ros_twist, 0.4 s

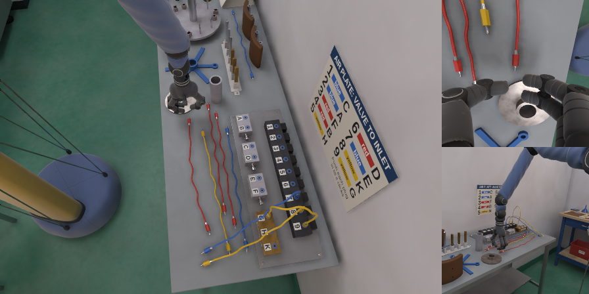R 284 -786 48, 1 1 -100, -28 96 1, 20, tips 0 -22 158, 15 20 160, -15 21 160. Base. Camera -386 -1089 1041, 46 11 -88, 20 -98 -1

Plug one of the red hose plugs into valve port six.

twist: {linear: {x: -0.058, y: -0.018, z: -0.032}, angular: {x: 0.00, y: 0.00, z: 0.00}}
gripper: {position: 0.020}
thumb: {thumb_x: 0.000, thumb_y: 0.000, thumb_z: 0.000}
index: {index_x: 0.000, index_y: 0.000, index_z: 0.000}
middle: {middle_x: 0.000, middle_y: 0.000, middle_z: 0.000}
cmd_vel: {linear: {x: 0.000, y: 0.000}, angular: {z: 0.000}}
